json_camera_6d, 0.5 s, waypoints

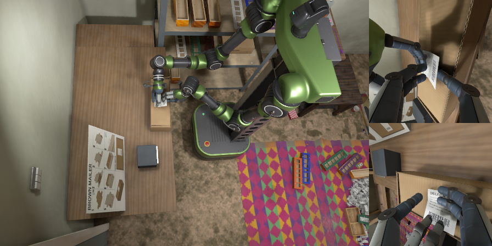R -168 -122 1562, -17 76 63, -29 -65 70, 28, tips 0 -24 145, 12 23 146, -12 20 146. L -113 -139 1572, -83 21 52, 56 23 80, 17, tips 0 19 145, 12 -15 146, -12 -15 146. Base. Camera 2367, 13 -31 -94
{"right": {"position": [-0.168, -0.122, 1.562], "rotation": [-0.942, 0.059, -0.329, -0.286, -0.652, 0.702], "gripper": 0.028, "thumb": [0.000, -0.024, 0.145], "index": [0.012, 0.023, 0.146], "middle": [-0.012, 0.020, 0.146]}, "left": {"position": [-0.113, -0.139, 1.572], "rotation": [-0.045, -0.950, 0.310, 0.556, 0.234, 0.797], "gripper": 0.017, "thumb": [0.000, 0.019, 0.145], "index": [0.012, -0.015, 0.146], "middle": [-0.012, -0.015, 0.146]}, "base": [0.000, 0.000, 0.000]}

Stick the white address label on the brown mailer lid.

{"right": {"position": [-0.169, -0.121, 1.566], "rotation": [-0.941, 0.058, -0.333, -0.288, -0.651, 0.702], "gripper": 0.039, "thumb": [0.000, -0.023, 0.145], "index": [0.012, 0.024, 0.146], "middle": [-0.012, 0.041, 0.149]}, "left": {"position": [-0.099, -0.139, 1.573], "rotation": [-0.045, -0.950, 0.310, 0.555, 0.235, 0.798], "gripper": 0.015, "thumb": [0.000, 0.016, 0.146], "index": [0.012, -0.015, 0.146], "middle": [-0.012, -0.016, 0.146]}, "base": [0.000, 0.000, 0.000]}
